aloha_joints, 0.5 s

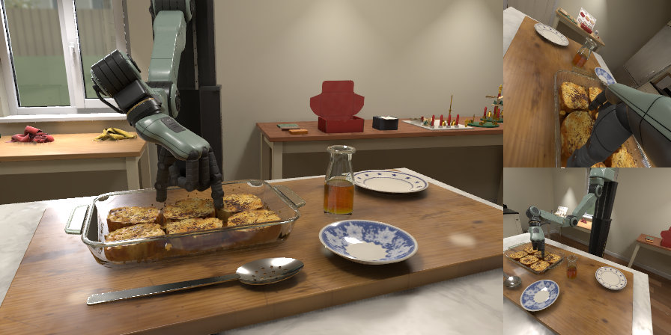R joints -1 41 69 35 -94 -62, 734 136 78, 1 1 -100, 34 94 1, 71, tips 20 -5 149, 20 118 150, 8 53 90, -14 48 80. Torso joints 691. Camera 1440 262 331, -96 -1 -27, -1 100 -1
[-0.018, 0.717, 1.205, 0.610, -1.639, -1.077, 0.62, 0.020, -0.005, 0.149, 0.020, 0.118, 0.150, 0.008, 0.053, 0.090, -0.014, 0.048, 0.080, 0.691]

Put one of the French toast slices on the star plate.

[-0.018, 0.711, 1.181, 0.609, -1.613, -1.095, 0.62, 0.020, -0.006, 0.149, 0.020, 0.118, 0.150, 0.008, 0.053, 0.090, -0.013, 0.048, 0.080, 0.691]
